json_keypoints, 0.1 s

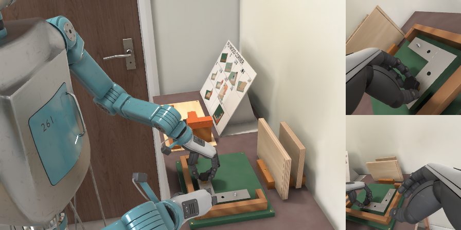R 455 -73 208, -23 78 -57, 96 29 0, 34, tips 15 22 125, 21 71 125, 4 71 125. L 458 197 59, 0 1 -100, -99 -12 0, 21, tips 21 -25 124, 27 -64 126, 5 -58 124. Base. Camera 573 -736 816, -18 85 -50, 98 17 -8
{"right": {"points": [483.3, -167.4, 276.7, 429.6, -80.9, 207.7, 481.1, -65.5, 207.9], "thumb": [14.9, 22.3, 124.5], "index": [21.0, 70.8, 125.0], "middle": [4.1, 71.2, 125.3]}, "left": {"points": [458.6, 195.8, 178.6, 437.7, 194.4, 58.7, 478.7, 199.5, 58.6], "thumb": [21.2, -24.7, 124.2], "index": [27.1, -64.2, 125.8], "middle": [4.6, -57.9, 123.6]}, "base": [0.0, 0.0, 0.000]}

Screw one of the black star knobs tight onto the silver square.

{"right": {"points": [483.4, -167.9, 276.6, 429.8, -81.4, 207.7, 481.1, -66.0, 207.8], "thumb": [15.4, 22.0, 123.8], "index": [21.1, 71.1, 125.0], "middle": [4.2, 71.3, 126.0]}, "left": {"points": [458.4, 193.3, 179.0, 444.8, 192.6, 59.0, 471.0, 195.6, 59.0], "thumb": [18.2, -43.7, 118.7], "index": [22.1, -49.2, 120.8], "middle": [4.6, -55.4, 123.1]}}
